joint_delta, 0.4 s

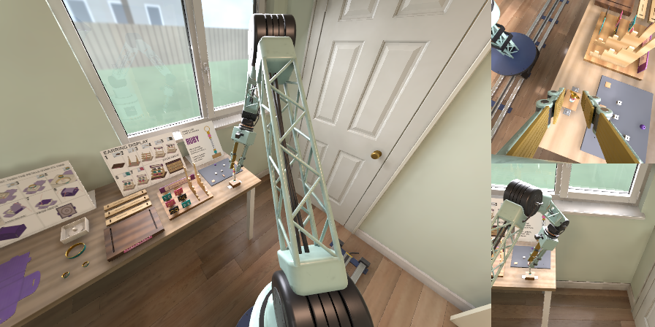R joints 31 47 92 21 60 -148, 726 -299 152, -8 42 -91, 97 22 1, 40. Torso joints 146. Base. Camera 48 156 790, 62 -50 -60, -62 -78 0

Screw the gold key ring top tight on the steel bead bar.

R429437586335338432500 B500500500
